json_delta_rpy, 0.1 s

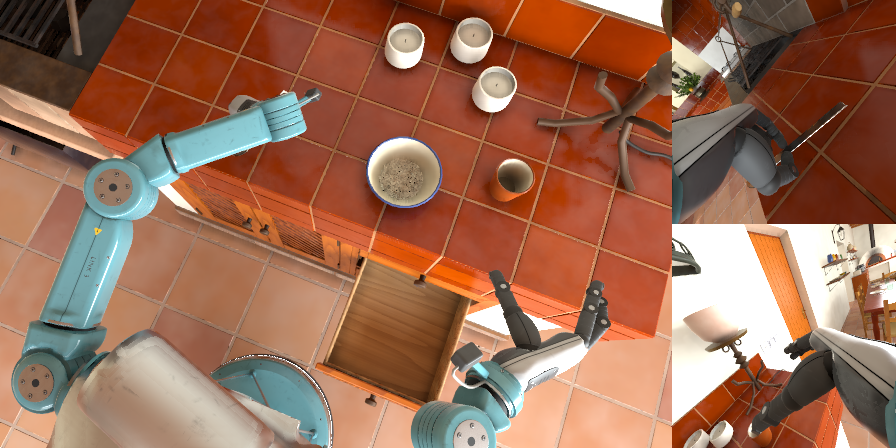R 479 -360 1241, 90 17 -40, 22 -97 9, 96, tips 15 -12 123, 21 106 124, 4 106 125. L 664 172 916, 0 0 -100, -22 -97 0, 2, tips 18 -34 107, 19 -57 108, 6 -45 63. Camera 305 -156 1857, 24 10 -97, 37 -93 -1

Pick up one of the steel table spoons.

{"left": {"position": {"x": -1.7, "y": -3.8, "z": 0.2}, "rotation": {"roll": 0.0, "pitch": 0.0, "yaw": -4.0}, "grip": 0.00}}
